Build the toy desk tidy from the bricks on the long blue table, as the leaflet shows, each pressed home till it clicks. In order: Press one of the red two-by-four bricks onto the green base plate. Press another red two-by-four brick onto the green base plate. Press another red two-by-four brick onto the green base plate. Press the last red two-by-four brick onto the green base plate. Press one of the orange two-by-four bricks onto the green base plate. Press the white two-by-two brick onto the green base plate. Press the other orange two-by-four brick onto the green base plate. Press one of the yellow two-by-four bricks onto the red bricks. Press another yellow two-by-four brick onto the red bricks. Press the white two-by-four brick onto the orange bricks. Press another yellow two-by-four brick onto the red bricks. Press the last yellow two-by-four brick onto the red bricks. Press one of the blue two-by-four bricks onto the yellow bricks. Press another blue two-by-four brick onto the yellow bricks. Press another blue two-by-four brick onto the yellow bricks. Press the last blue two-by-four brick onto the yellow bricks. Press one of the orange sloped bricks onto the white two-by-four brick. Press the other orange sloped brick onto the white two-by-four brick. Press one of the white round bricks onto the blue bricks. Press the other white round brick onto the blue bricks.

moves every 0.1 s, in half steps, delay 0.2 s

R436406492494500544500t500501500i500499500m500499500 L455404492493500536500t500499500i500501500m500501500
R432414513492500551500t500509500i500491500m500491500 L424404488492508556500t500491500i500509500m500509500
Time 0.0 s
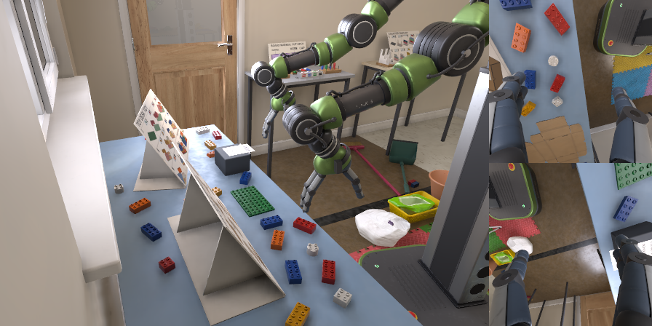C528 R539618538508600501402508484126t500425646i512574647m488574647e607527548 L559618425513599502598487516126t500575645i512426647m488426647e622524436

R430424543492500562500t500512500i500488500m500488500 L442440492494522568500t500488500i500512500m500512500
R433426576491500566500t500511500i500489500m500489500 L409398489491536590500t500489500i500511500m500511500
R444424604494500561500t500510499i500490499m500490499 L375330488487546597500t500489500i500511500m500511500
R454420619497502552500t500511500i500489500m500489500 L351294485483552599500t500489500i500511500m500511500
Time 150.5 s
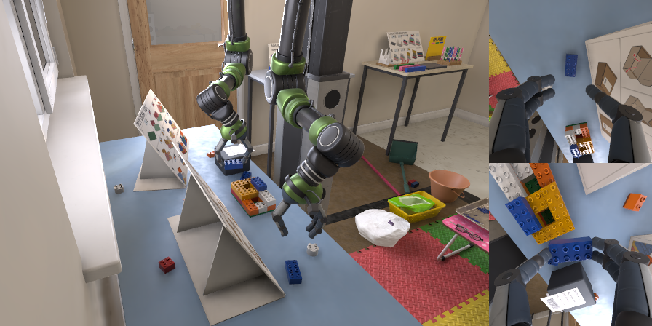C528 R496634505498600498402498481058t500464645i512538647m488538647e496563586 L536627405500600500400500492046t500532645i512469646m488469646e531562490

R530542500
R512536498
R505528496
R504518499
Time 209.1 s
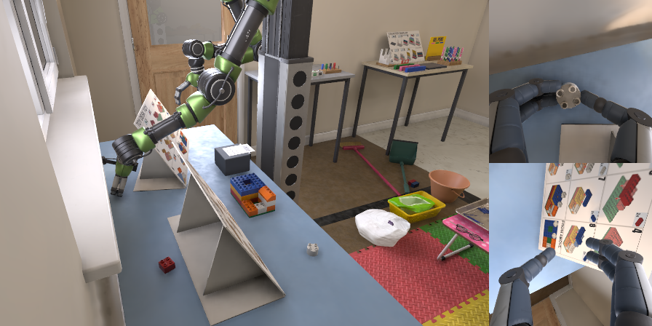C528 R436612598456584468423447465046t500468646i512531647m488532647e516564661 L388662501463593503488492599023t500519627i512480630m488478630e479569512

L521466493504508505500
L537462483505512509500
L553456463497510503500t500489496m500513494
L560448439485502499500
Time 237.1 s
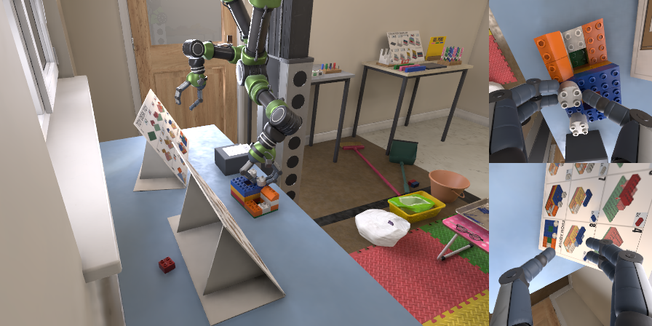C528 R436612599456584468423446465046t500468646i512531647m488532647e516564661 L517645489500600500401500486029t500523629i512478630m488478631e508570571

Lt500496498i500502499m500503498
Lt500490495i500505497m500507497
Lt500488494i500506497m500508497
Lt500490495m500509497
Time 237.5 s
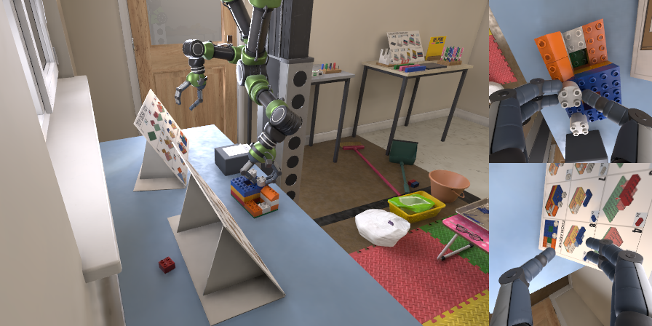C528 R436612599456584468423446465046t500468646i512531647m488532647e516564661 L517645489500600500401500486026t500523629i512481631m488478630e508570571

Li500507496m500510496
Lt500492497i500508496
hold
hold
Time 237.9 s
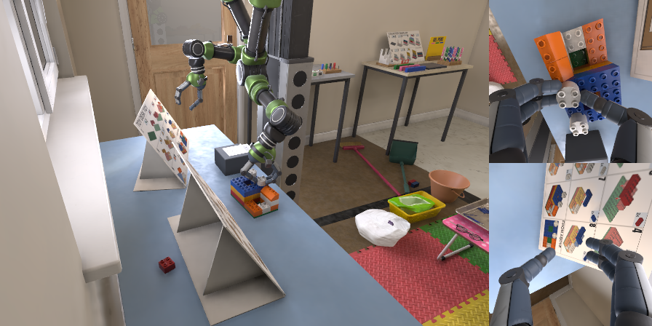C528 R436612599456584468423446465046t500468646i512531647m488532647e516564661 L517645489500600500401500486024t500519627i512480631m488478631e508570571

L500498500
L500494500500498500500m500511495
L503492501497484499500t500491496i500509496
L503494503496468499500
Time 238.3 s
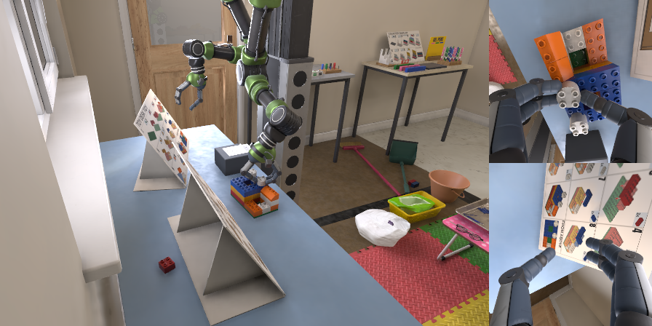C528 R436612599456584468423446465046t500468646i512531647m488532647e516564661 L517645489500600500401500486024t500520628i512480630m488478631e508570571

L504496505493458498500
L501498504493460498500t500490496i500509495m500512494
L501500502493472498500
hold
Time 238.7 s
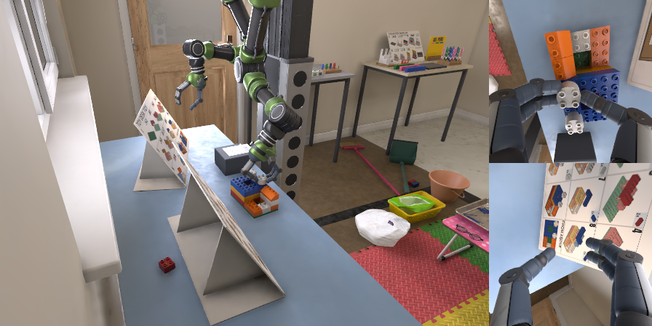C528 R436612599456584468423446465046t500468646i512531647m488532647e516564661 L517644489501600497405500469023t500520628i512481630m488478631e506568574

Li500510495
hold
Lm500513494
Lt500489495m500513493
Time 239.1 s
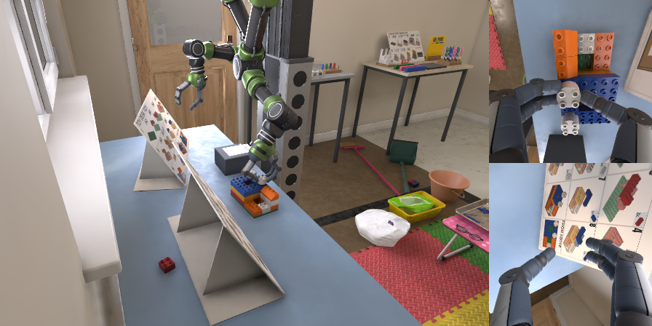C528 R436612599456584467423446465046t500468646i512531647m488532647e516564661 L517644490502600495408500460023t500520628i512481630m488478631e505566577

Li500511494
L502502499503502501500
L502506499
L502510499
L500514500
L500516500
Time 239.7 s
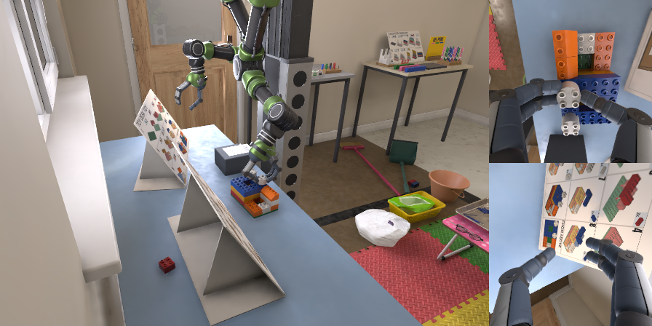C528 R436612599456584467423446465046t500468646i512531647m488532647e516564661 L517645490501600496408499461023t500520628i512481630m488478631e505567577

L500518500
L500524500
L500524500
L500520500503500501500
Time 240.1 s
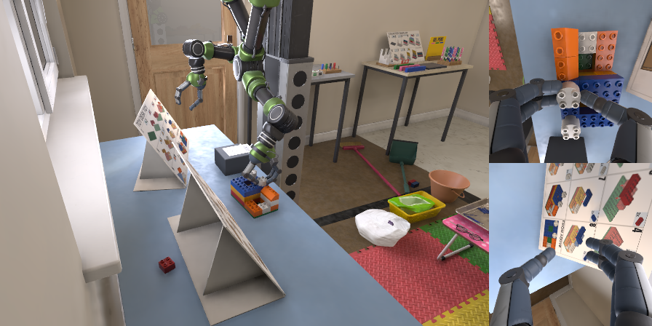C528 R436612599456584467423446465046t500468646i512531647m488532647e516564661 L517647490501600496408499461023t500519627i512481630m488478630e505567576

Lt500488495i500509497m500512496
hold
hold
L500506500t500494498i500505499m500507498
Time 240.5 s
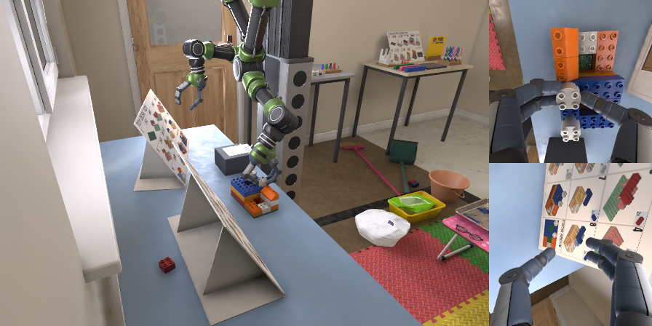C528 R436612599456584467423446465046t500468646i512531647m488532647e516564661 L517647490501600496408499461023t500519626i512481629m488478629e505567576

L500496500t500501500i500501500m500501500
L500494500t500502500i500499500m500499500
L500490500t500503500i500498500m500497500
L500468500t500503500i500497500m500496500
L502440499t500499500i500500499m500499500
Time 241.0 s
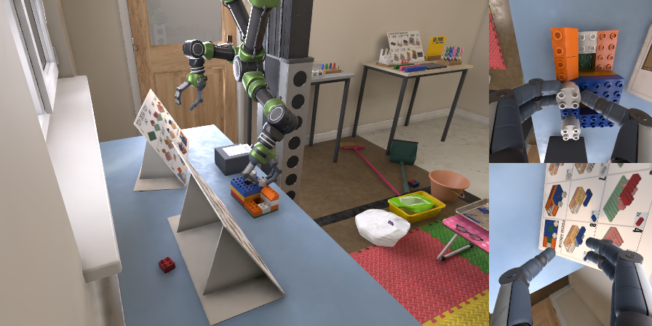C528 R436612599456584468423446465046t500468646i512531647m488532647e516565661 L517647490501600497408500461025t500521627i512480630m488477630e505567576

L506414498t500508502i500491501m500492502
L514400491503500501500t500512506i500488505m500491504
L538398476504500501500t500512506
L564404459
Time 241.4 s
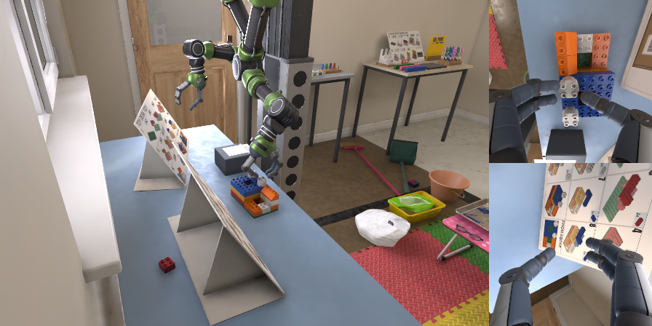C528 R436612599456584467423446465046t500468646i512531647m488532647e516565661 L518639489501600497408499461031t500523627i512477629m488474631e504566577

L581434451506500500500t500503502i500497501m500498501
L579466454t500502501
L557490468504500501500
hold
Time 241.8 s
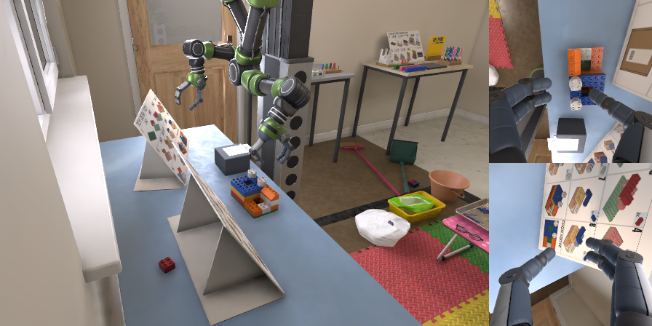C528 R436612599456584467423446465046t500468646i512531647m488532647e516564661 L526623484500600498408500461052t500535633i512466634m488466634e501570568

hold
hold
hold
hold
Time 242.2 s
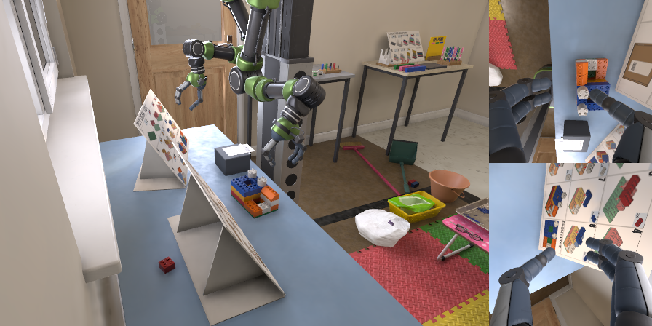C528 R437612598456584468423446465046t500468646i512531647m488532647e516564661 L533621480500600500408500461054t500536633i512465634m488465634e503574559

hold
hold
hold
hold
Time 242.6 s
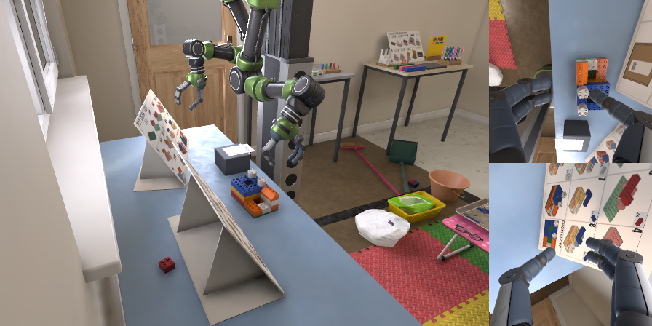C528 R436612599456584468423446465046t500468646i512531647m488532647e516564661 L533621480500600500408500461054t500536633i512465634m488465634e503574559

hold
hold
hold
hold
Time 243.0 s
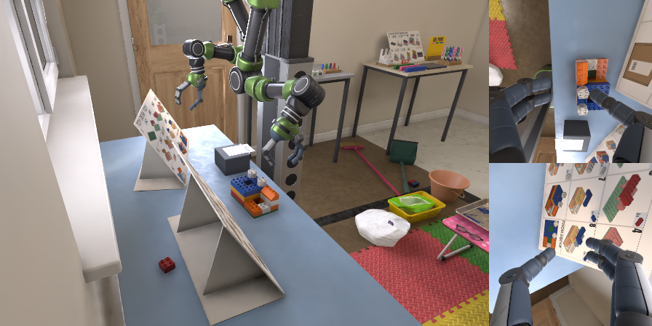C528 R436612599456584468423446465046t500468646i512531647m488532647e516564661 L533621480500600500408500461054t500536633i512465634m488465634e503574559

hold
hold
hold
hold
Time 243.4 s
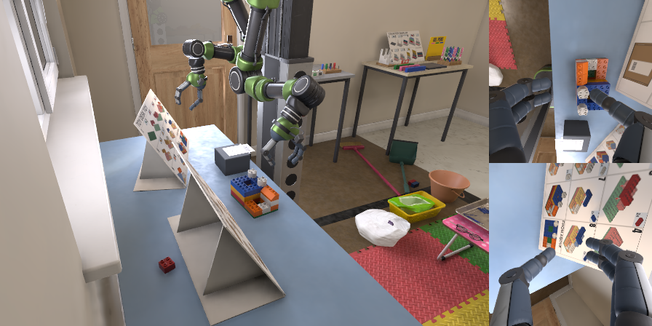C528 R436612599456584468423446465046t500468646i512531647m488532647e516564661 L533621480500600500408500461054t500536633i512465634m488465634e503574559

done
